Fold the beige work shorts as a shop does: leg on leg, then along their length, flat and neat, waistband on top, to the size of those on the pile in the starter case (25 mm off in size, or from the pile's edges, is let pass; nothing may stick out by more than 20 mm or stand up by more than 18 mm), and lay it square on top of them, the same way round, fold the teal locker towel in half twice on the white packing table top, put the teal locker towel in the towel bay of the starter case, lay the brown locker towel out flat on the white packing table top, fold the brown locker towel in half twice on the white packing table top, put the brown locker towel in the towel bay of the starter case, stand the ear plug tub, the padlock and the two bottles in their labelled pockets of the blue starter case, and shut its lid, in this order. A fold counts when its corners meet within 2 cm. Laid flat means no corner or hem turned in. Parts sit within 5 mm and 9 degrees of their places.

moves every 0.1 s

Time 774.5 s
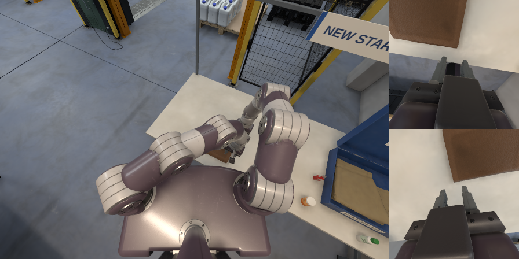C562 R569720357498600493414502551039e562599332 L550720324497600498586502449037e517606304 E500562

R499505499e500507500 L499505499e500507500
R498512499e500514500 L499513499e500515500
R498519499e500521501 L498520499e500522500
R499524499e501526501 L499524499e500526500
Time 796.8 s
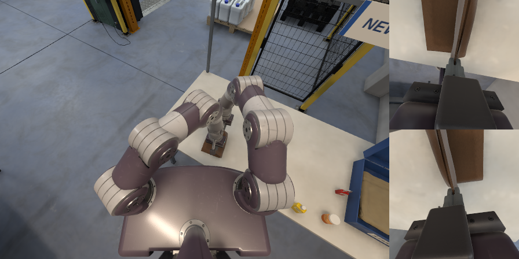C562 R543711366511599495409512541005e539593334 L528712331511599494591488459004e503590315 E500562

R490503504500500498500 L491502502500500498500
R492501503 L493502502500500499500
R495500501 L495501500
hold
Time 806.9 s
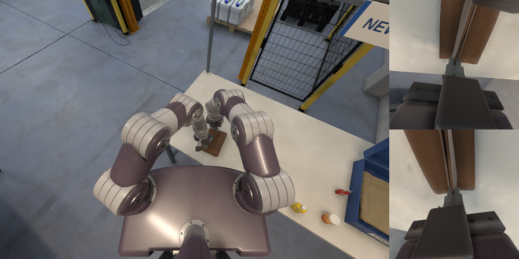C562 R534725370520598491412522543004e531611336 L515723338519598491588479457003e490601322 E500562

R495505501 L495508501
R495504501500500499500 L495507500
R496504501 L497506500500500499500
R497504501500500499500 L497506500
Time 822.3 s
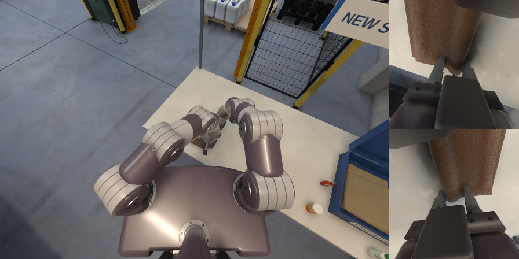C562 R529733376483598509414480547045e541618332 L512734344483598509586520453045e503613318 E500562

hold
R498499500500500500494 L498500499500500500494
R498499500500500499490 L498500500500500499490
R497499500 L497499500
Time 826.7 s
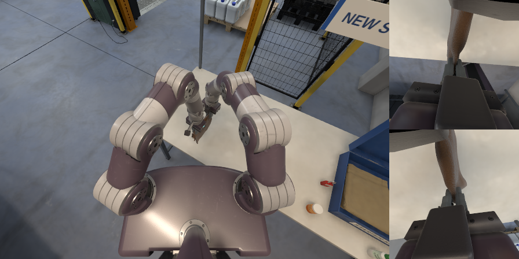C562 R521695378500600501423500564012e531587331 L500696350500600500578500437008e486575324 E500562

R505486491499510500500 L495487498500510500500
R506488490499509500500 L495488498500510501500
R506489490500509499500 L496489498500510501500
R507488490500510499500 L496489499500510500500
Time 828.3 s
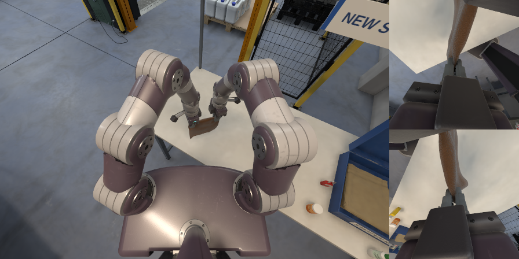C562 R528679363500600500469500595012e535568320 L495681351501600500532500405008e479563320 E500562

R501494492500508500500 L496494501500509501500
R501494492500508500500 L496495501500508501500
R501494492500508500500 L497495501500508500500
R501495492500507499500 L497495501500508500500
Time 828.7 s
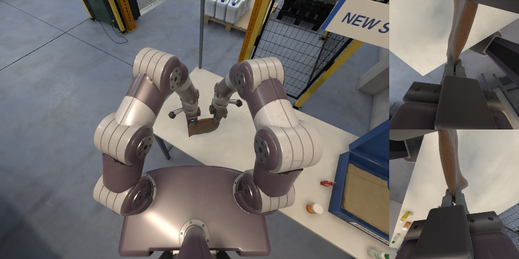C562 R528677360499600500481499598012e536565318 L494678352501600500520500402008e478561319 E500562

R500496492500507499500 L497495501500507501500
R500496493500507500500 L497496501501507501500
R500496493500506500500 L497497501501507500500
R500497493499506499500 L498497501500506500500
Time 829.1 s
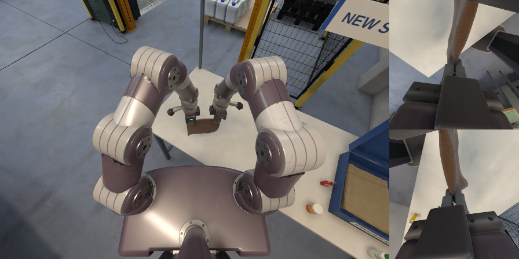C562 R528676357500600500490500600012e536563316 L493677353501600500510500400008e477560319 E500562

R500497494499505499500 L498497501500506501500
R500497494500505500500 L497497501500506501500
R501498494500505500500 L498497501500505500500
R501498494500504500500 L498498500500504500500
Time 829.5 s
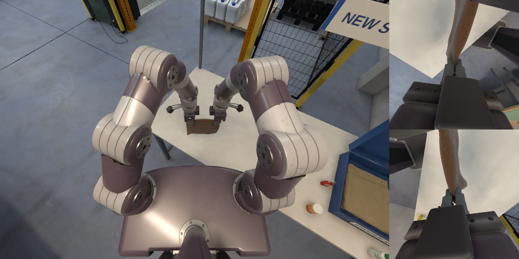C562 R528675355500600500498500600012e535562314 L493676354501600500502500400008e477560319 E500562

R500498495500504499500 L498498500500504501500
hold
R501499498
R501499499500500500500 L499500500501501500500
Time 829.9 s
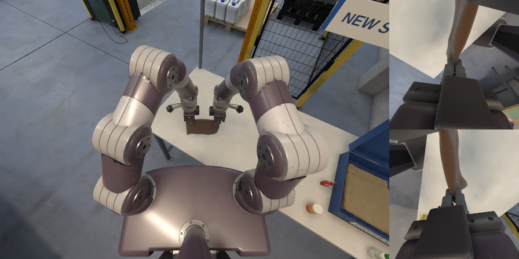C562 R527675354500600500501500600012e535561314 L493676354500600500500500400008e477560319 E500562

hold
hold
hold
hold
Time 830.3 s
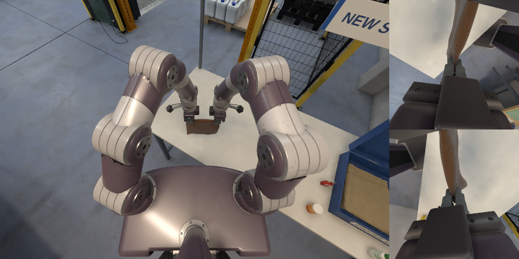C562 R527675354500600500501500600012e535561314 L493676354500600500499500400008e476560319 E500562

hold
hold
hold
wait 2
B500497499
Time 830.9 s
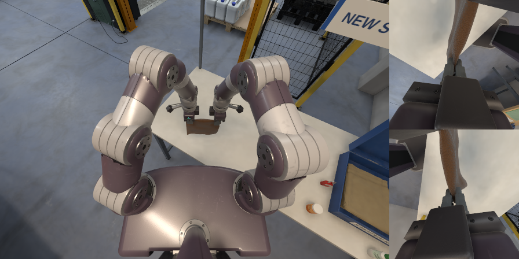C562 R527675354500600500501500600012e535561314 L493676354500600500499500400008e477560319 E500562

B499493498
L500499499 B499489497
B499484495
B498479494
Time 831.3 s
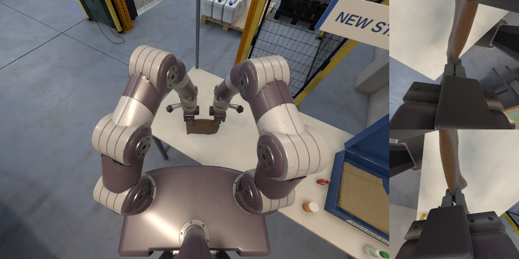C562 R528675354500600500501500600012e535561314 L493676354501600500499500400008e476559319 E500562

B498475493
B498471491
B497467490
B496463489
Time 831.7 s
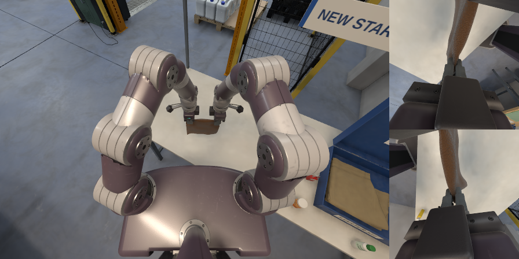C562 R528675354500600500501500600012e534561314 L493676354501600500499500400008e475559319 E500562

B496459487
B496456486
B495452486
B495448485
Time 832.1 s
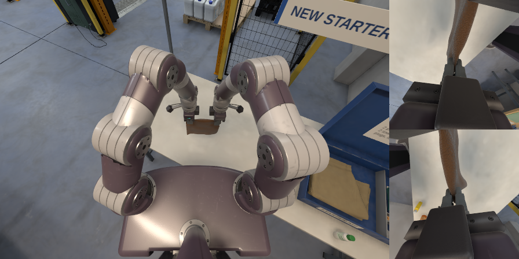C562 R528675354500600500501500600012e533561314 L493676354501600500499500400008e474559319 E500562

B495445484
B495442482
B494440481
B494437481
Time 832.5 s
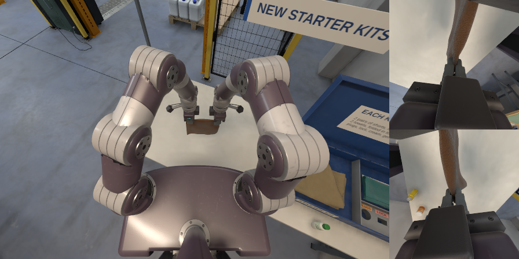C562 R527675354500600500501500600012e532561314 L493676354500600500499500400008e473559319 E500562

B494435481
B493433480
B493431479
B493429479
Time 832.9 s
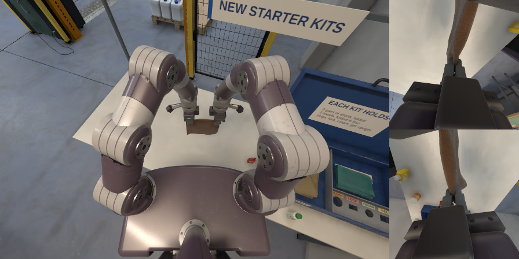C562 R527675354500600500501500600011e531561314 L493676354500600500499500400008e472559319 E500562

B493429479
B493427478
B493427478
B492427478
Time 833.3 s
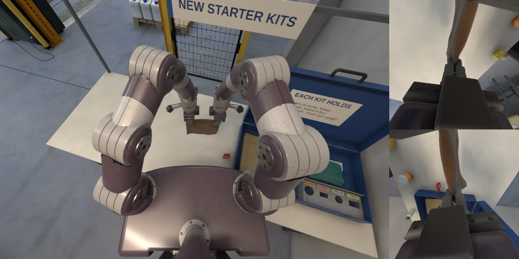C562 R527675354500600500501500600011e531561314 L493676354500600500499500400008e472559319 E500562

B492427478
B493427478
B493427478
R501500499 B492428478
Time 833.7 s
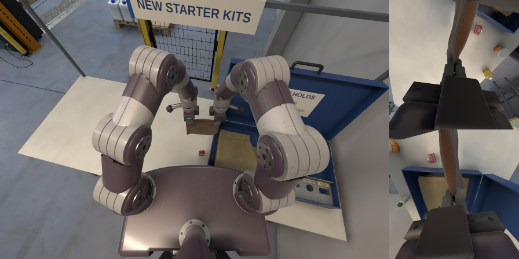C562 R527675354500600500501500600011e531561314 L493676354500600500499500400008e472559319 E500562

B493430479
B493430479
B493432479
B493434480
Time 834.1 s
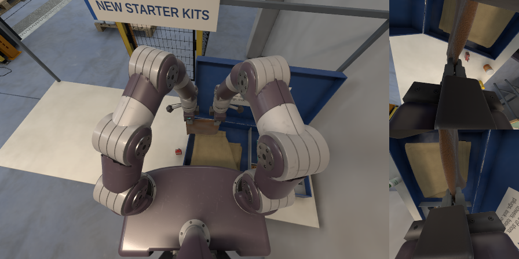C562 R527675354500600500501500600011e531561314 L492676354500600500499500400008e472559319 E500562

B494435481
B494438482
B494442482
L497500499500500500500 B495443483
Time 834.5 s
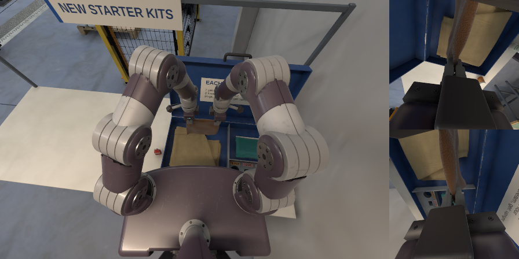C562 R527675354500600500501500600011e531561314 L492676354500600500499500400008e472559319 E500562

B495447484
B495450485
B496453486
B496456487
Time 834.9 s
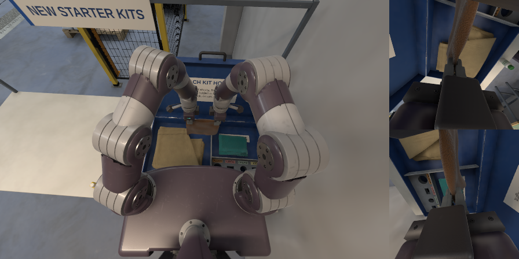C562 R527675354500600500501500600011e532561314 L492676354500600500499500400008e473560319 E500562

B496461488
B497465489
B497469491
B498473492
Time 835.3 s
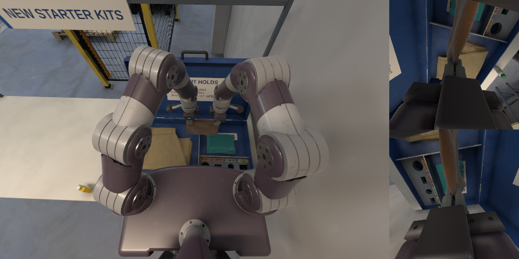C562 R527675354500600500501500600011e533561314 L492676354500600500499500400008e474560319 E500562

B498477493
B498482494
B499486496
L497499499 B500490497
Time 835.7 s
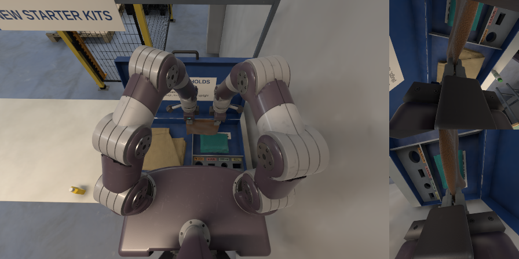C562 R527675354500600500501500600011e534561314 L492676354500600500499500400008e475560319 E500562

B500495499
hold
hold
hold
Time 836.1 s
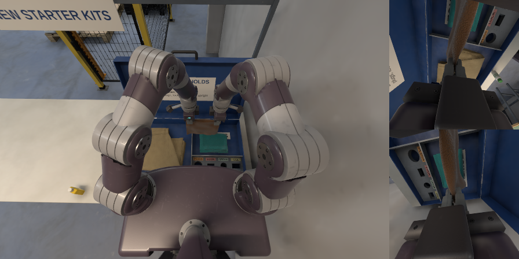C562 R527675354500600500501500600011e536561314 L493676354501600500499500400008e477560319 E500562

hold
hold
R500499499500500500500 L500499499500500500500
R500499499
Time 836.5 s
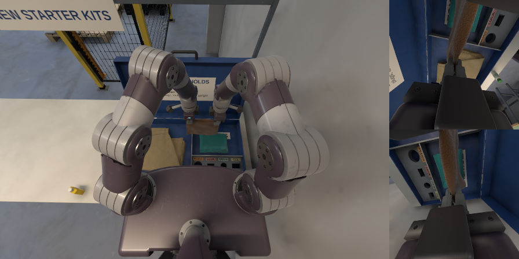C562 R527675354500600500501500600011e535561314 L493676354501600500500500400008e476559319 E500562

hold
hold
hold
hold
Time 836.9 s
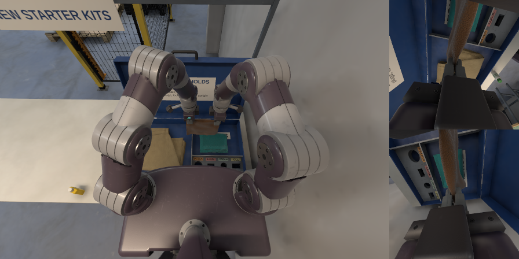C562 R527675354500600500501500600011e535561314 L493676354501600500500500400008e476559319 E500562

hold
hold
hold
R506500501 L506500502
R513502504 L513502504
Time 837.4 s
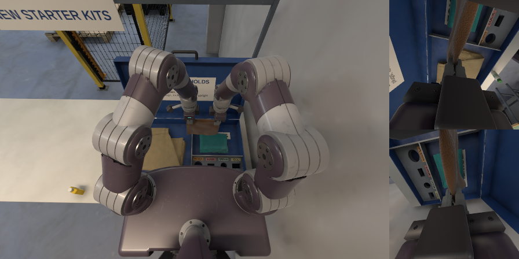C562 R528675354500600500501500600011e536561314 L494676355501600500500500400008e477560319 E500562

R518504506 L518503506
R520505507 L520504508
R520506507 L520506509
R520508508 L520509509501501500500
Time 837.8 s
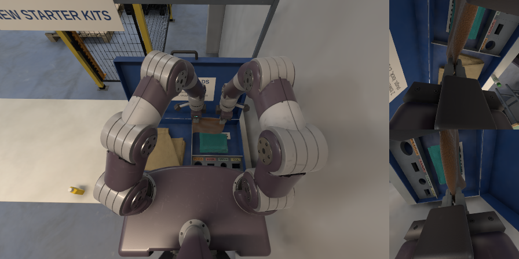C562 R536677358499600500501500600011e540563317 L502678358500600499500499400008e482564321 E500562

R518510510 L518511510
R516512510500501499500 L516512511
R513514511 L513514513500501500500
R510516513 L511516514
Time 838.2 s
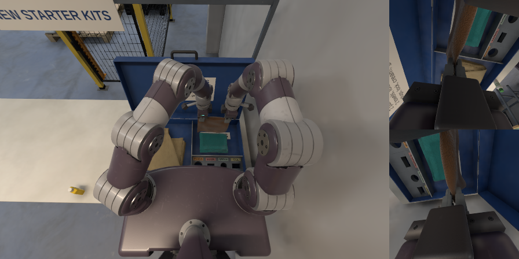C562 R544683363500600499501501600011e544569322 L509684363500600499499499400008e486573324 E500562

R508519514 L509519515
R507521513501501500500 L507522514
R504521509 L505522511
R502521505 L503522506
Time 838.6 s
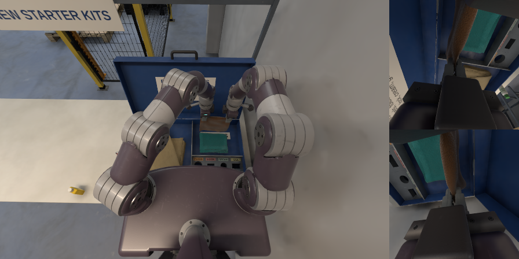C562 R547692368500600499502501600011e546578327 L512693369500600499498499400008e489584328 E500562

R500519501 L501521502
R499517499 L499519500501501500500
R499515499 L499516499
R499513499 L499513499
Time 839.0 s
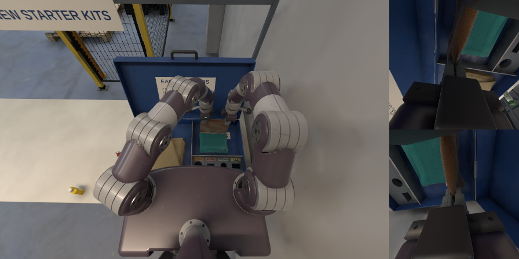C562 R547701369500600500502500600011e546585330 L513702369499600500498500400008e490591330 E500562

R499507498 L499507499
hold
L499499499
hold
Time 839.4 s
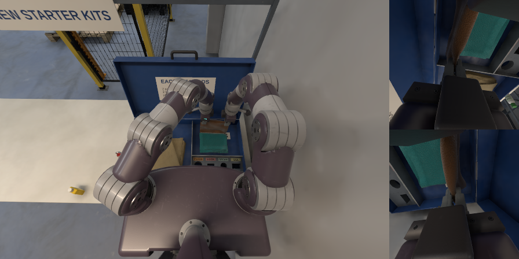C562 R547703369500600500502500600011e546587330 L513704369500600500498500400008e490593330 E500562

hold
hold
hold
hold
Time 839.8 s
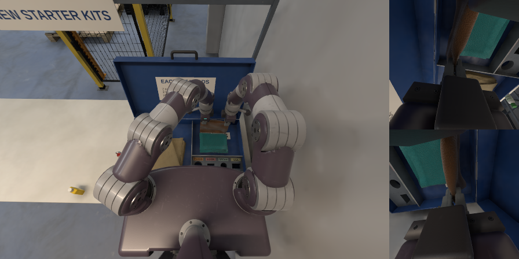C562 R547703369500600500502500600011e546587330 L513704370500600500498500400008e490593330 E500562

hold
hold
R500502501 L499502501
R500505503 L499505503
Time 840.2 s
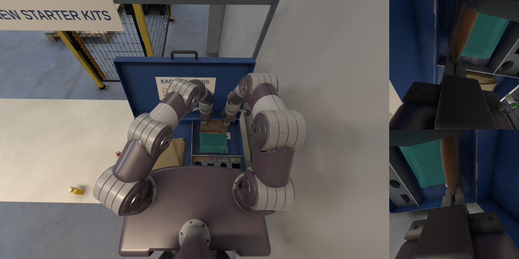C562 R547703369500600500502500600011e546588331 L513704370500600500498500400008e490594330 E500562

R499506503 L499507503
R499506501 L499507502
R500506498 L499506498
R500505495 L499505494
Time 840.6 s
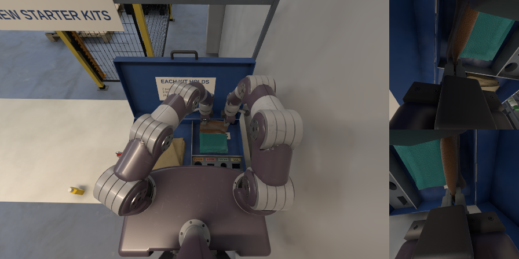C562 R547707370500600500502500600011e546591331 L513708371500600500498500400008e490597331 E500562

R499505490 L499505489
R499505487 L499505486500500500500
R499505485 L499505485
R499506486500499500500 L499506485
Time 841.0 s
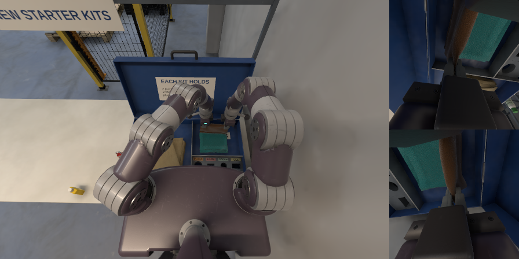C562 R547709365500600500502500600011e546591331 L513710366500600500499500400008e491597330 E500562

R499507486 L499507486
R499507487499500500500 L499508487500500499500
R499507487 L499508487
R499508486 L499508486499500500500
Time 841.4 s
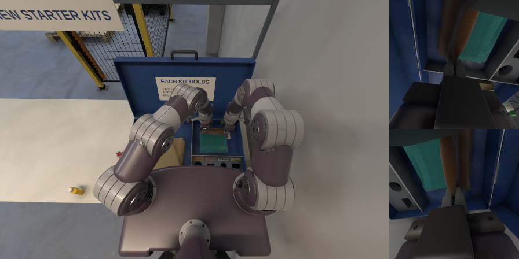C562 R547713360500600499501501600011e546593330 L512714360500600500499500400008e492597328 E500562

R499508487 L499508486
R499508487499499500500 L499508486499500500500
R499507487 L499508486499500500500
R499507487499500500500 L499508486498500500500
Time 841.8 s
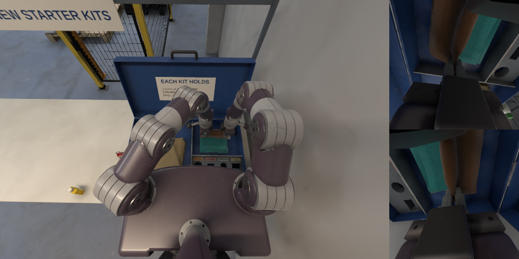C562 R547717354500600498500502600011e546595330 L512718354500600498500498400008e494599327 E500562

R499507487498500500500 L499507487
R499507487 L499507487498500500500
R500506487498499499500 L499506487
R500505487 L499506488498500500500
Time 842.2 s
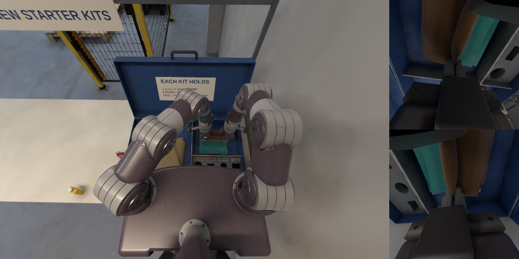C562 R547721349500600496500504600011e546597330 L512722349500600496501496400008e495601326 E500562

R499505489499500500500 L499505488
R499505490498500500500 L499505489498500499500
R499504490 L499505490497500499500
R499503491498499500500 L499504490
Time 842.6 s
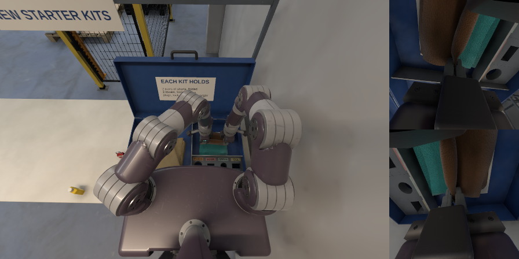C562 R547723345500600494500506600011e546599330 L512724345500600494501494400008e496603326 E500562

R499503491498499500500 L499503491498500500500
R499502493498500500500 L499502492498500500500
R499501495 L499501495
hold
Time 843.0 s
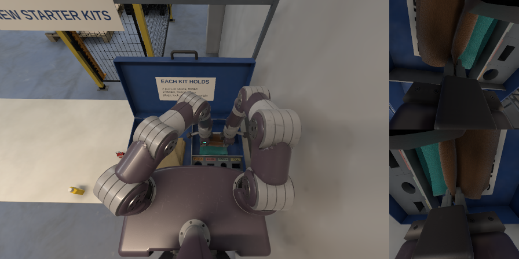C562 R546724343500600492499508600011e546600330 L512725342500600492501492400008e496603325 E500562

hold
hold
R500496498 L499496498
R500493498 L499493497
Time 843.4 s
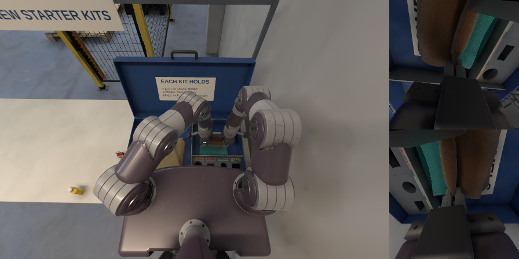C562 R547724342500600492499508600011e546599329 L512725342500600492501492400008e496603325 E500562

R499491497 L499491497
R499491497 L499491497
R499493496 L499493496
R499495495 L499495496
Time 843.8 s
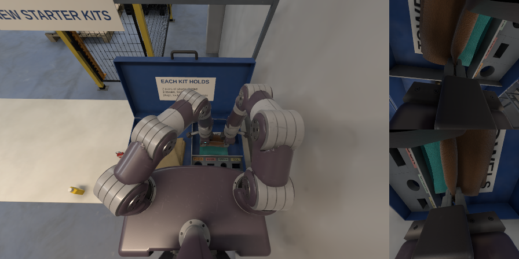C562 R546720341500600492499508600011e546596329 L512721341500600492501492400008e496599325 E500562

R499498495 L499498495
R499502495 L499502494
R499505494 L499505494499500500500
R499507495 L499507495
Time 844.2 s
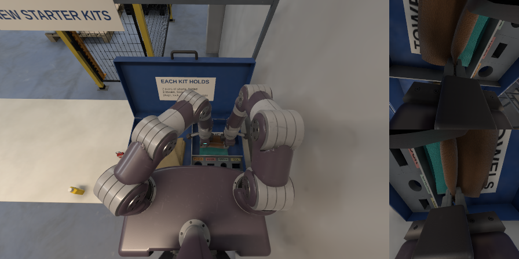C562 R546722339500600491499509600011e546596328 L512723339500600491501491400008e497600324 E500562

R500507496 L499507495
R500505497 L499506496
R499504497 L499505497
R499504497 L499504498
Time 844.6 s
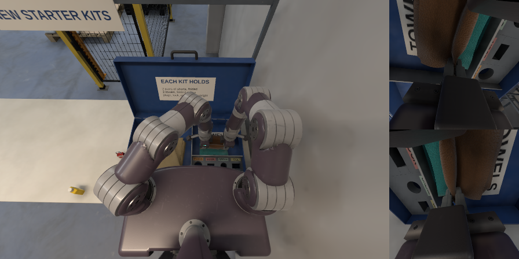C562 R546725338500600491499509600011e546599329 L512726338500600491501491400008e497602324 E500562

hold
L500501499
hold
hold
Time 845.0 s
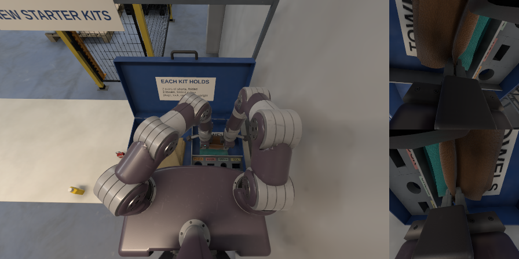C562 R546725338500600492499508600011e546599329 L512726338500600491501491400008e497603324 E500562

R499497500 L499496499
R499494501 L499493500500500500500
R500492501501500500500 L499492501501500500500
R500490501 L499490501
